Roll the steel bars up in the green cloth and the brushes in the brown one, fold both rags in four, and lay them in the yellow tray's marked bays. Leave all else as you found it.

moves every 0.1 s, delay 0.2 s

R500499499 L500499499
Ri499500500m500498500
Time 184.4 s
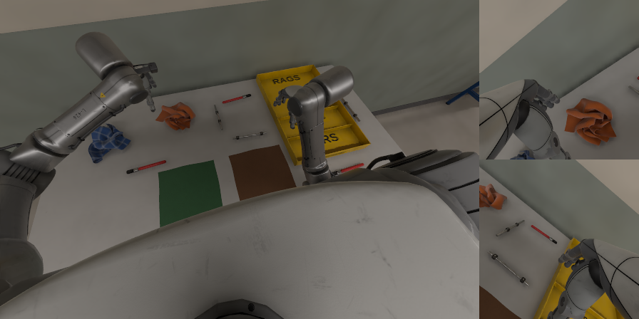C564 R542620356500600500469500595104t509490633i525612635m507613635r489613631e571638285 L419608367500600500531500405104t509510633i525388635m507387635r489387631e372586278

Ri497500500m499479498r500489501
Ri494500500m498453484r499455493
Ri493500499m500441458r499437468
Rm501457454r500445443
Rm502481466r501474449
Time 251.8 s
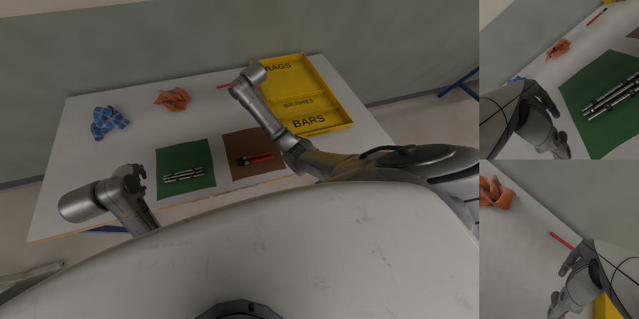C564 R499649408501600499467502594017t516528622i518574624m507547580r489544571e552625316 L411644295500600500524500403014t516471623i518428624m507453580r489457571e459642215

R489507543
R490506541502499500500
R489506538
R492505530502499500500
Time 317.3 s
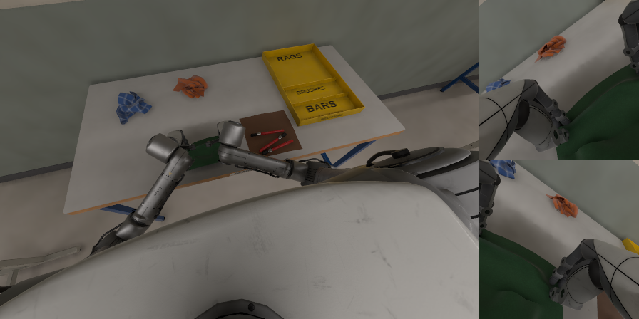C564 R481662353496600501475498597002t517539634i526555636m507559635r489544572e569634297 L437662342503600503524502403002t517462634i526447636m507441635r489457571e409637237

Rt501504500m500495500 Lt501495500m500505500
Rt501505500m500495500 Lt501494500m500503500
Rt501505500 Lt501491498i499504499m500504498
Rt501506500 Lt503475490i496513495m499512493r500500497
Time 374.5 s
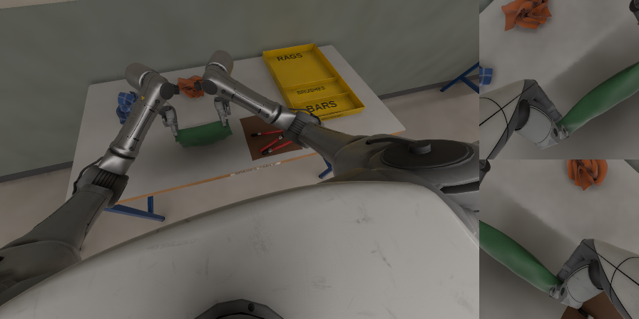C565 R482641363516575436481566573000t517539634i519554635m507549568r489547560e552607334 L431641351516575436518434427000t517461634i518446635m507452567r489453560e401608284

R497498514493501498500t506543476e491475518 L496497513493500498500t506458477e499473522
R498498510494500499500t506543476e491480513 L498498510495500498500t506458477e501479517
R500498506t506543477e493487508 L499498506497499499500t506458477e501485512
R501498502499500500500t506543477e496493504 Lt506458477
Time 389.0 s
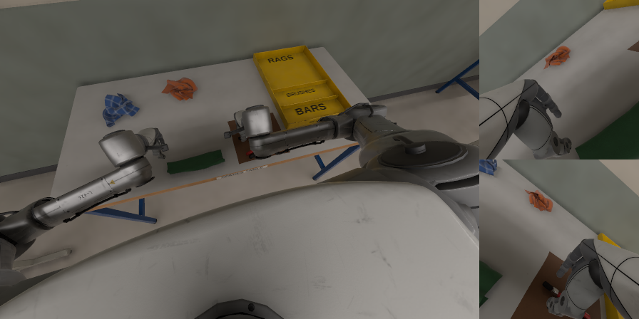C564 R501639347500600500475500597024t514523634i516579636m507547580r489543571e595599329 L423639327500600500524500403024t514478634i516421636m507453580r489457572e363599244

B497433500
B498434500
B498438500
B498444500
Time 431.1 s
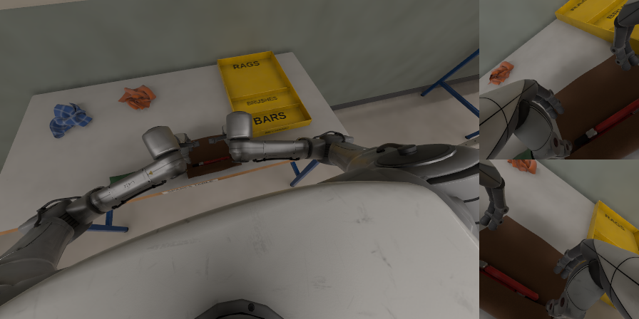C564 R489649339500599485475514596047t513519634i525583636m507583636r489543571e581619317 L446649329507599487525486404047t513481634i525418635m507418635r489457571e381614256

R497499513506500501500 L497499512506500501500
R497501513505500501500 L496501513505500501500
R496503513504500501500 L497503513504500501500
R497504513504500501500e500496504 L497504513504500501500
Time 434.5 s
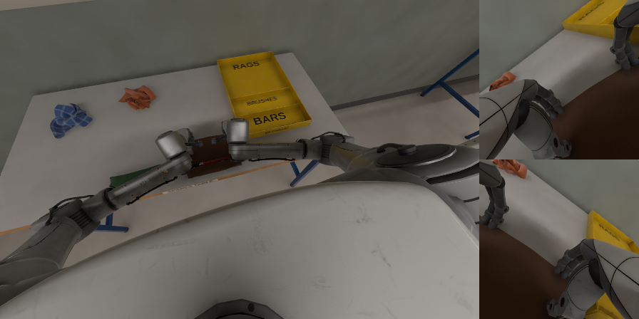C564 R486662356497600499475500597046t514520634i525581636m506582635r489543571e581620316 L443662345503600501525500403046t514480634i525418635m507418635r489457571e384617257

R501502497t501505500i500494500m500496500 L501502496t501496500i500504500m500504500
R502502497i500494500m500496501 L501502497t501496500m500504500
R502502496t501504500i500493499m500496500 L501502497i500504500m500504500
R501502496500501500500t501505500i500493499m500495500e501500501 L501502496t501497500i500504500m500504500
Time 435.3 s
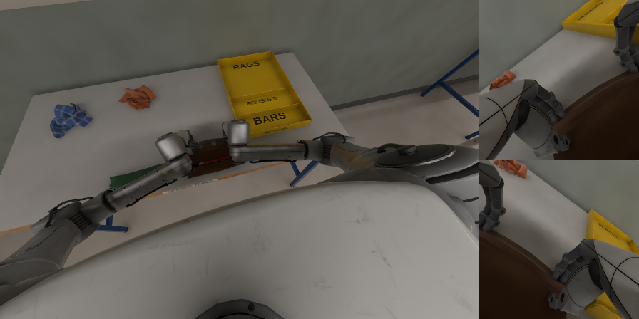C564 R486662353497600499476500597022t515530634i526567635m506570635r489543571e582620316 L444662343503600501524500403027t515471634i525428635m507428635r489457571e384617256

R501502496t501504500i500495500m500496500 L501502496t500498501i500503501
R501502496t501504500i500495500m500496500 L501502496t500497500i500504500m500504500
R501502496t501504500i500495500m500496500 L501503496t501496500i500506500m500505500
Rt501504500i500495500m500496500 L501503496t501496500i500506500m500505500
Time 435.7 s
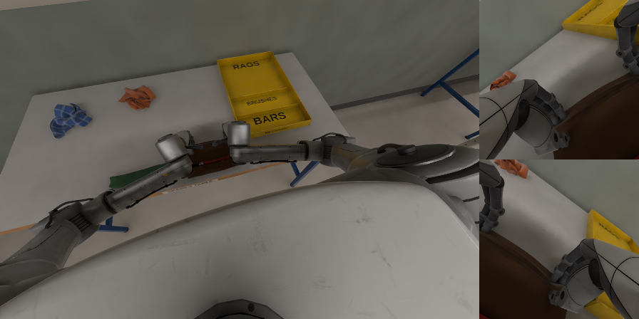C564 R487662352497600499475500597012t516535634i526561635m506565635r489543571e582620315 L444662342503600501525500403020t516468634i525432636m507432635r489457571e384618255

R501502497t501504500i500495500m500496500 L501502496i500505500m500505500
R501502497t501504500i500494499m500496500 L501502496t501496500i500506500m500505500
Rt501504500i500494499m500496500 Lt501496500i500506500m500505500
Rt501505500m500496500 Lt501496500i500506499m500505500
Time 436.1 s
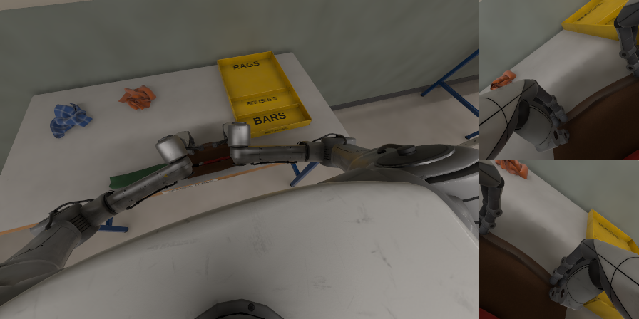C564 R487662352497600499475500597004t517538634i526556636m506561635r489543571e583620315 L444662341503600501525500403009t516464634i525438636m507438635r489457571e384618254

Rt501506500i499499500m500495500 Lt501496500i500507499m500505500
Rt500502500m500495500 Lt501495500i500506499m500505500
Rt501505499i499497499m500499499 Lt501495500i500506499m500505500
Rt502521493i497488496m499492496r500501498 Lt500498500m500506500
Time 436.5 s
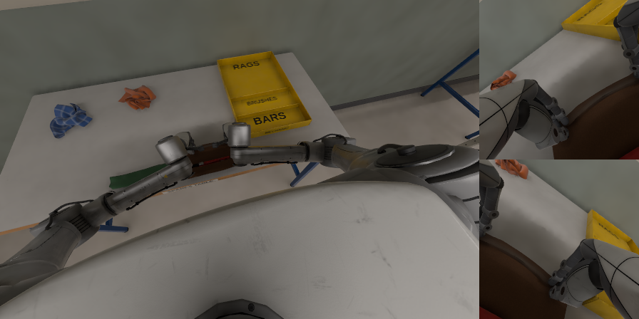C564 R487662352496600499475500597001t516539636i526555636m507558636r489543571e583620315 L444662341503600501525501403002t517461635i526444636m507443636r489457571e384618254

Rt505536484i494481492m499485491r500500497 Lt501489496i498505498m499505497
Rt507546474i491477488m498480487r500500497 L500504498t504471489i495512495m498514493r500499497
Rt506544475m500482489r500500497 Lt506457478i493518491m498520487r500500497
R501502499t506541476m501489493r500500497 Lt506454475i493521489m499521487r500500497
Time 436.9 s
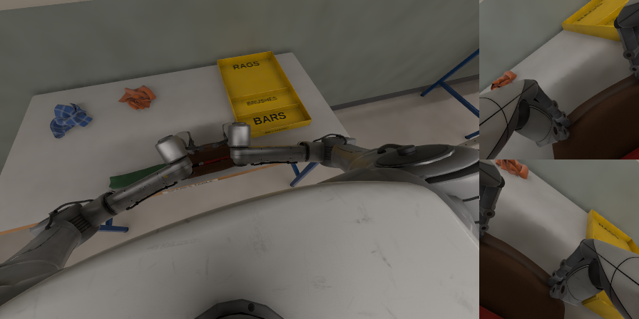C564 R487662351496600499475500597000t517543635i526552635m504551632r489543569e582620315 L444662341503600501524501403000t517461635i526448635m506445636r489457571e384618254

R501501499t505540477r500500497 L500501499t506457476m501515490r500500497
R501499499501500500500t506540476r500500497 L500499498501500500500t506458476m499516489r500500497
R502496498502500500500t505540477r500501497 L500496497502500501500t506458476r500500497
R502494497503500500500t505540477i491479489r500501497 L500494496503500501500t506458476i492522489r500499497
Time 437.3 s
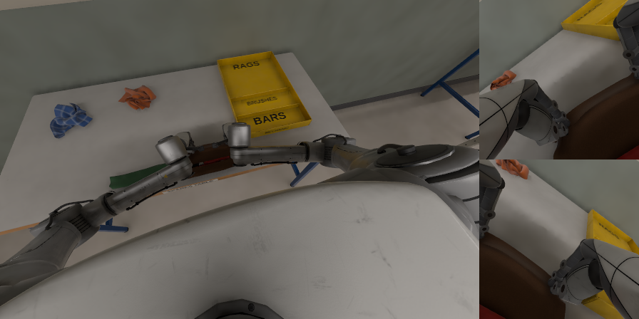C564 R487662351496600499475500597000t518545634i527552635m506549631r489543566e583620315 L444662340504600501524500403000t517457634i526447635m506450634r489456567e384618254

R502492496503500501500t505540477m499488493r500501497 L501492497503500501500t506458476r500499497
R501492496503500501500t505539477r500501498 L501492497503500501500t506459476r500499497
R500498501499500501500t504533480 L500501500500500500500t506459476r500499497
Rt504532480m500498499r500502499 L500505500498500499500t506459476
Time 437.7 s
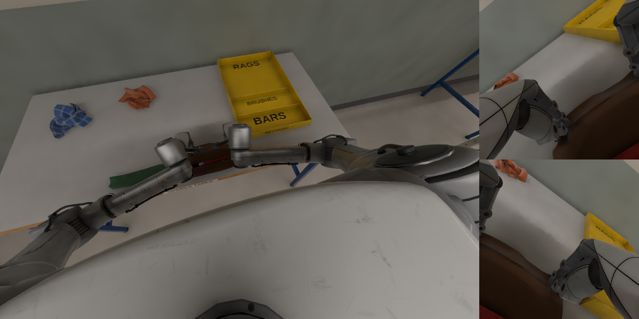C564 R487661350497600503475497597000t519552632i528554636m505542627r489545562e583621314 L444660339502600505524505403000t518455634i525452634m506449634r489455563e384618252

Rt504532480 Lt506459476i493517491r500499499
Rt504532480 Lt506459476r500499499
Rt504532480m500498499 Lt506459476
Rt504532480 L500499499t506459476
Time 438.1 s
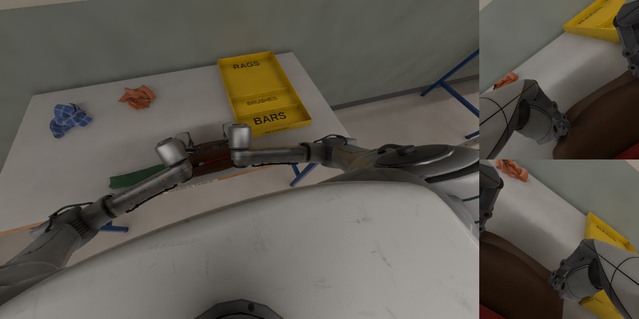C564 R487660351496600502475497597000t519553632i528554636m505540626r489547560e583620314 L445660339503600504525503403000t518456634i526451634m506449634r489454560e384618252

Rt500505498i496494497m501510506r499501499 Lt506459476
Rt500500499i497497498m501512507r499501498 Lt506459476
Rt503516491i494484493m500504502r500501498 Lt506459476
Rt507530481i491476489m499493495r500500499 Lt506459476
Rt504533480i489477489m499491494r500500501 Lt506459476
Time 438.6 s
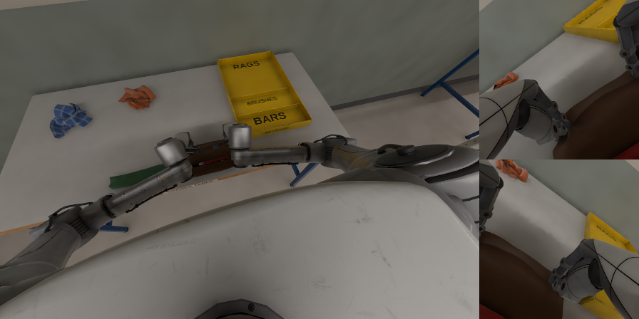C564 R487660351496600502475497597000t519552631i530555636m506546630r489547559e583620314 L444660339503600504525503403000t518456634i526451634m506449634r489454560e384618252

Rt503530482 Lt506459476
Rt503528483i489477489m500497499 Lt506459476
Rt503527482i489476488m500498499r500499500 Lt506459476
Rt503527482r500499500 Lt506459476
Rt503527482 Lt506459476
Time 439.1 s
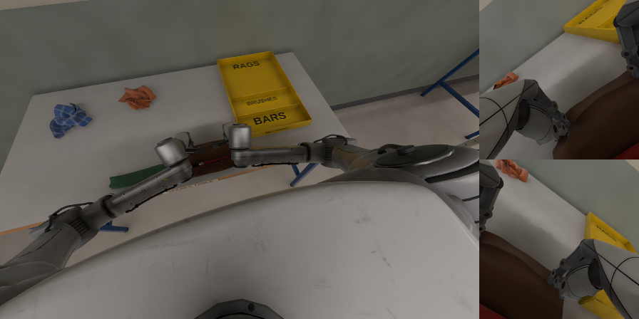C564 R487660351496600502475497597000t520557630i529555636m505540626r489547560e583620314 L444660339503600504525503403000t518456634i526450634m506449634r489454560e384618252

Rt503527482 Lt506459476
Rt503527482 Lt506459476
Rt503527482 Lt506459476
Rt503527482 Lt506459476
Rt500499500i495492497m501511507r500500501 Lt506459476
Rt499496500i496496498m501512507r500501499 Lt506459476
Rt505522486i491479491m500499499r500501498 Lt506459476
Rt507529481i490475488m499491493r500501499 Lt506459476
Lt506459476
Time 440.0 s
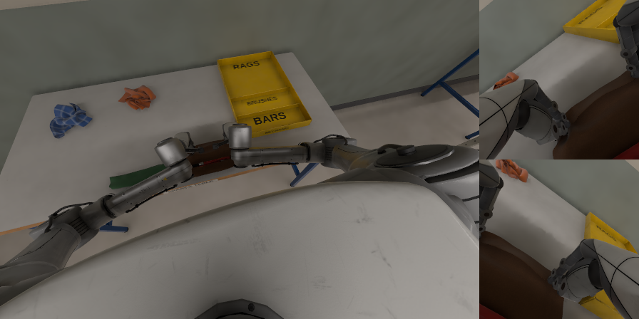C564 R487660351496600502475497597000t520554630i528557637m506546630r489547559e583620314 L444660339503600504525503403000t518456634i526450634m506449634r489454560e384618252

Rt503530482i490472487m499495497r500500501 Lt506459476
Rt503529482 Lt506459476
Rt503529482i489474487m500499500r500499501 Lt506459476
Rt503528482i489475488m500498499 Lt506459476
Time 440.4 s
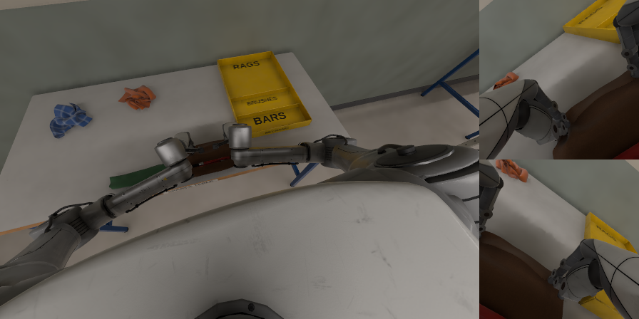C564 R487660351496600502475497597000t520557630i529555636m505540627r489547560e583620314 L444660339503600504525503403000t518456634i526450634m506449634r489454560e384618252

Rt503528482 L500499499t506459476
R501497498501500500500t503527482 L500497499501500501500t506459476
R501495497502501500500t503527482 L501495498502500501500t506459476
R501494497502501501500t503527482 L501494498t506459476
R501494497503500501500t503527482 L501494497502500501500t506459476
R501494497503500501500t503527482 L501493497503500501500t506459476
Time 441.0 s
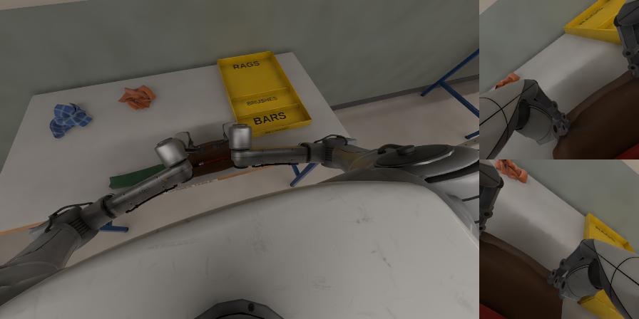C564 R487659350496600504476496597000t520557630i529556636m505540626r489546560e583621313 L445659339502600506524505403000t518456634i526450634m506449634r489454560e384619252

R501494497t500498500i495494497m501511506r500501499 L501493497t506459476
R501495497502500500500t499496501i496495498m501512507r500501498 L501494498502500500500t506459476
R500496498t499495500i497495498 Lt506459476
R500498499t501504497i497490497m500502502r500501498 L500499499t506459476
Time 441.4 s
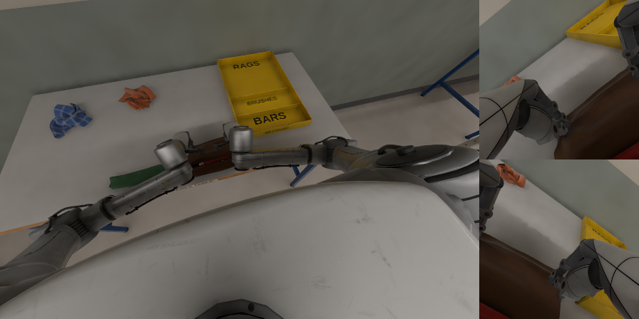C564 R488657349495600507476492597000t520555630i529558637m506544629r489547560e584621313 L445657339501600509524508403000t518456634i526450634m506449634r489454560e384619251

Rt499496501i498495499m501504503r500501498 L500499499t506459476
Rt499493501i499498499m501506503r500500501 Lt506459476
Rt499493501r500499503 Lt506459476
Rt499492501i501502500m501508503r500499504 Lt506459476
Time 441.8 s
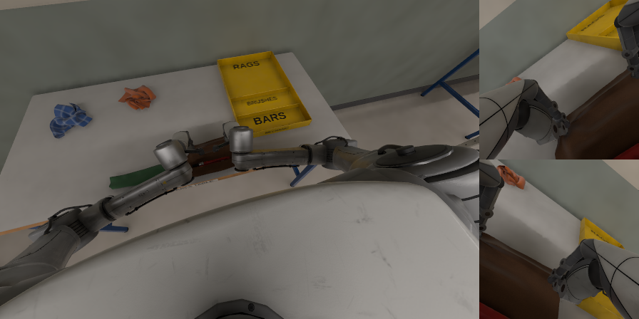C564 R488656349495600508476491597000t519552630i529557637m506547632r489547558e584621313 L445656338502600510525509403000t518456634i526450634m506449634r489454560e384619251

R500499500t497482503i503514503m501518505r500497506 Lt506459476
R499499500499500500500t495469502i503526503m501526504r501497507 Lt506459476
R499499501498500500500t494467501i501526501m501527502r500499506 Lt506459476
R499499502498500500500t497479500i499520500m499521500r500499506 Lt506459476
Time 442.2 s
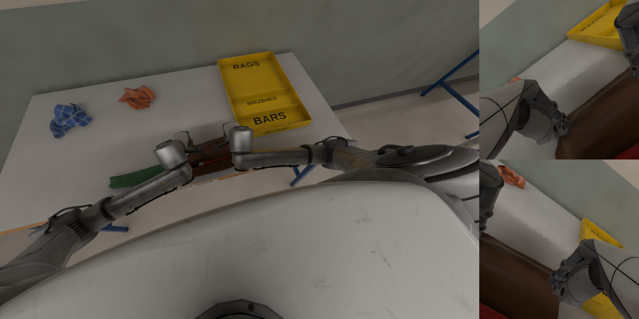C564 R488656350495600508476491597003t517541632i530562638m507559635r489545563e584621313 L445656338501600510525509403000t518456634i526450634m506449634r489454560e384619251

R499498502498500500500i498510497r500500505 Lt506459476
R499498501498500499500t500498501i497505498 Lt506459476
R499498501498500499500t500501501i497501498m500502500r500500501 Lt506459476
R499499502498500499500 Lt506459476
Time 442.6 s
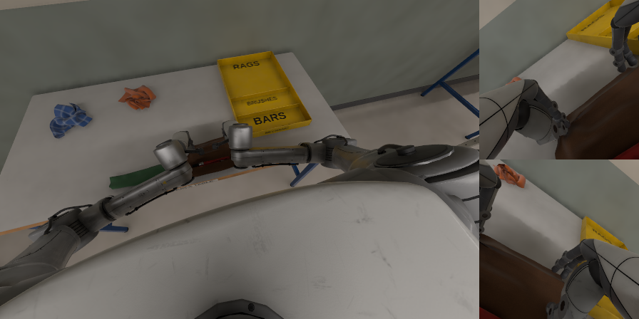C564 R487656350495600504476495597054t513514632i529585638m506584636r489543571e583620314 L445656338501600509525509403000t518456634i526450634m506449634r489454560e384619251

R499499502498500500500i499500499 Lt506459476
R499498502498500500500 Lt506459476
R499498502498500500500 Lt506459476
R499499501t500501501i500499500 Lt506459476
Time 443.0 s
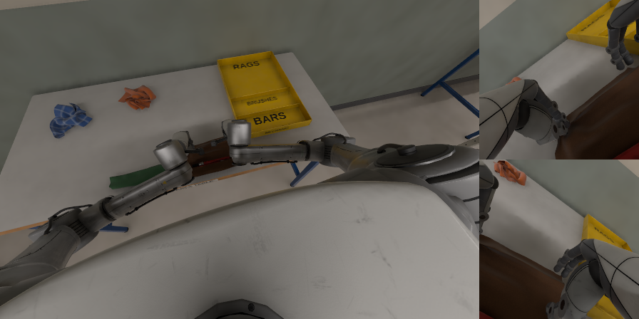C564 R487656351496600501475498597053t513515633i526585636m506585636r489543571e582620316 L445656338501600510525509403000t518456634i526450634m506449634r489454560e384619251

R499501500 Lt506459476
R500501500 Lt506459476
R500501500t500501500 Lt506459476
R500501501 Lt506459476
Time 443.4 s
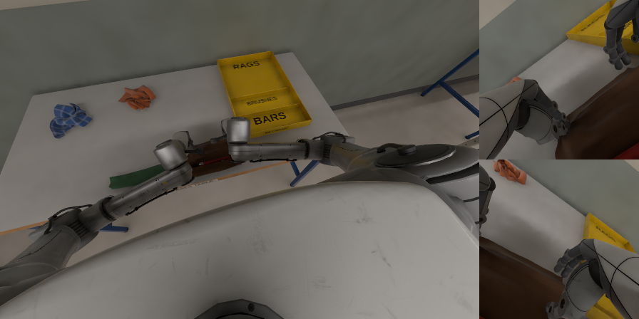C564 R486656352496600500476499597052t513516634i526585636m506585636r489543571e581620316 L445656338501600509525509403000t518456634i526450634m506449634r489454560e384619251

R500502500 Lt506459476
R500502500 Lt506459476
R500501500 Lt506459476
R500500500 Lt506459476
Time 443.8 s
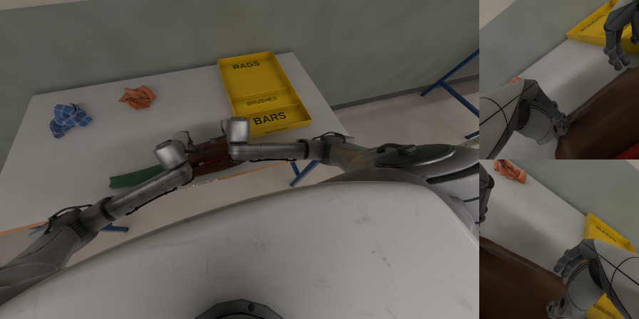C564 R486657352496600500475499597051t513517634i526584636m506585636r489543571e581620316 L445656338501600509525509403000t518456634i526450634m506449634r489454560e384619251

Lt506459476
Lt506459476
Lt506459476
Lt506459476
R500500499 Lt506459476
R500502499 Lt506459476
R500504499 Lt506459476
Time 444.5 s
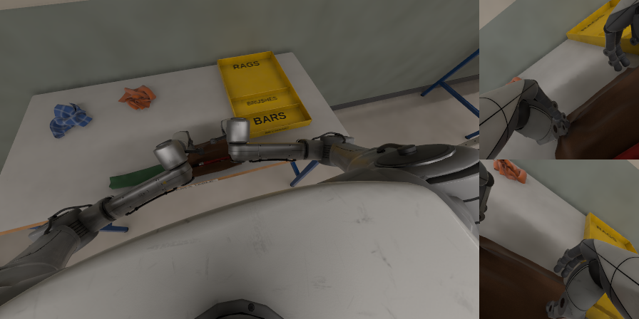C564 R486657353496600500475499597051t513517634i526584636m506585636r489543571e581620316 L445656338501600509525509403000t518456634i526450634m506449634r489454560e384619251

R500505500 Lt506459476
R500506500e499499502 Lt506459476
R500507499 Lt506459476
R501507499 Lt506459476
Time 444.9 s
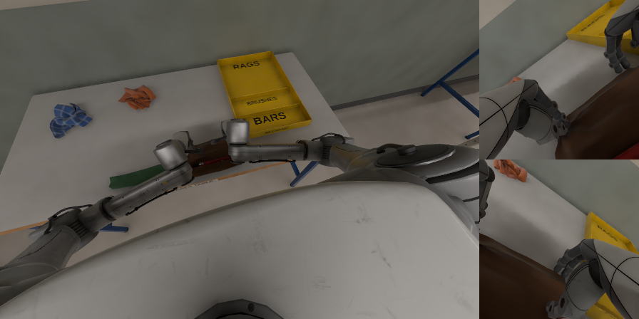C564 R486659353496600500475499597051t513517634i526584636m506585636r489543571e581620315 L445656338501600509525509403000t518456634i526450634m506449634r489454560e384619251

R501506499 Lt506459476
R500503500 Lt506459476
Lt506459476
R500501499 Lt506459476
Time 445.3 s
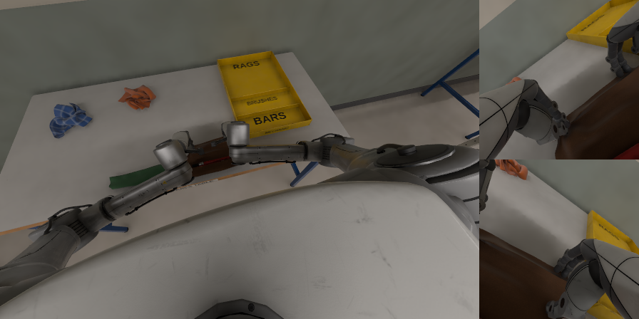C564 R486662353496600500475499597051t513517634i526584636m507584635r489543571e581620315 L445656338501600510525509403000t518456634i526450634m506449634r489454560e384619251

Lt506459476
Lt506459476
Rt501503500i500496499m500497500 Lt506459476
R501501498t501505500i500494499m500495500 Lt506459476
Lt506459476
R501501497t501505500i500496500m500495500 Lt506459476
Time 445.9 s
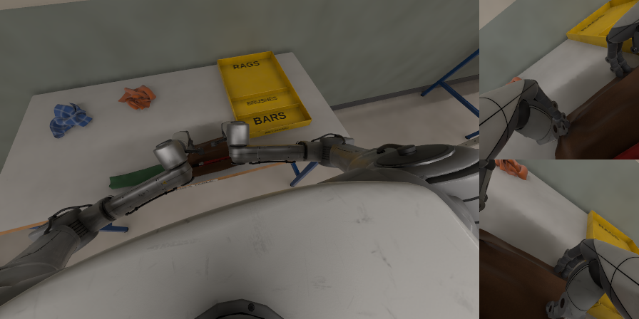C564 R486662353496600500475499597049t513517634i526582635m506583635r489543571e581620315 L445656339501600510525509403000t518456634i526450634m506449634r489454560e384619251

Ri500496500m500495500 Lt506459476
Rt501504500 Lt506459476
R500501498t501504500i500496500m500496500 Lt506459476
R501501497t501505500i500496500m500496500 Lt506459476
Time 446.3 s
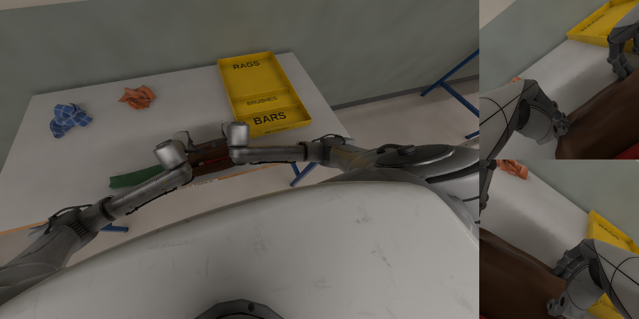C564 R486662352496600500475499597040t514521634i526576635m506577635r489543571e582621315 L445656339501600510525509403000t518456634i526450634m506449634r489454560e384619251

R501501497t501505500m500496500 Lt506459476
Rt501505500i500496500m500496500 Lt506459476
R500501498t501505500i500496500m500496500 Lt506459476
R501501497t501505500m500496500 Lt506459476
